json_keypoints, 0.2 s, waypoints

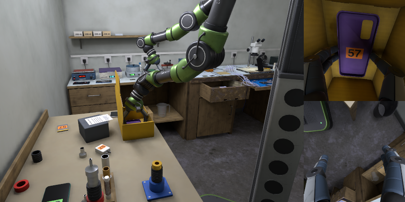R 620 -296 174, 0 0 -100, 100 0 0, 126, tips 0 -75 146, 12 74 147, -12 74 147. L 515 117 20, -1 -2 -100, 74 67 -2, 74, tips 0 46 145, 12 -45 147, -12 -45 147. Base. Camera 11 904 485, 43 -84 -34, -89 -46 0
{"right": {"points": [620.8, -295.6, 293.5, 547.4, -295.6, 173.7, 693.5, -295.6, 173.4], "thumb": [0.0, -74.8, 145.6], "index": [11.5, 73.6, 146.7], "middle": [-11.5, 73.6, 146.7]}, "left": {"points": [516.3, 118.6, 139.7, 549.7, 148.3, 18.8, 479.9, 85.1, 20.7], "thumb": [0.0, 46.1, 145.2], "index": [11.5, -45.2, 146.7], "middle": [-11.5, -45.2, 146.7]}, "base": [0.0, 0.0, 0.000]}

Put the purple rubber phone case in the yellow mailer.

{"right": {"points": [620.6, -295.7, 293.6, 547.3, -295.8, 173.7, 693.4, -295.8, 173.5]}, "left": {"points": [516.1, 118.5, 139.9, 551.6, 150.0, 18.9, 477.8, 83.2, 20.9], "thumb": [0.0, 49.3, 145.2], "index": [11.5, -48.4, 146.6], "middle": [-11.5, -48.4, 146.6]}, "base": [0.1, -0.1, 0.000]}
